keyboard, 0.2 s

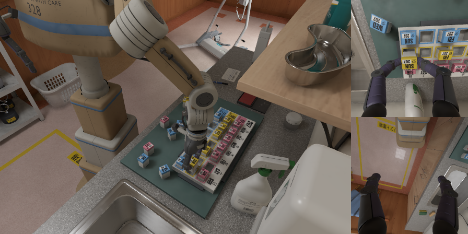R -491 366 600, 0 100 0, 94 0 -35, 126, tips 0 -74 146, 0 74 147. L 65 642 435, 0 100 1, 57 -1 82, 27, tips 0 22 145, 0 -22 146. Base. Camera 1640, 1 70 71, 100 -1 0

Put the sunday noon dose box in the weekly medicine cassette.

L> f3 x15
